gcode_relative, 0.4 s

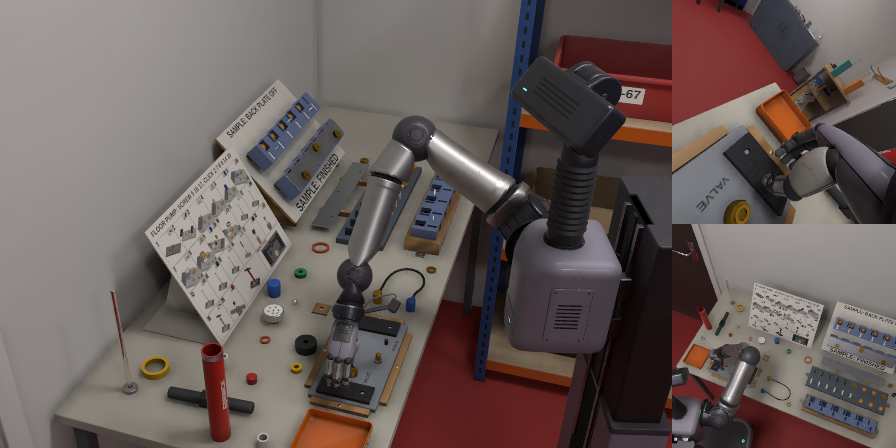R 423 -2 51, 0 0 -100, 25 97 0, 24, tips 12 21 105, 17 58 105, 3 58 105, -10 58 102. Base. Camera 400 1149 1126, 3 -85 -53, -100 -4 0

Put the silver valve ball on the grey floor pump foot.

G91 G1 X4.5 Y-12.4 Z8.8 A0.0 B0.0 C0.0 S24.3
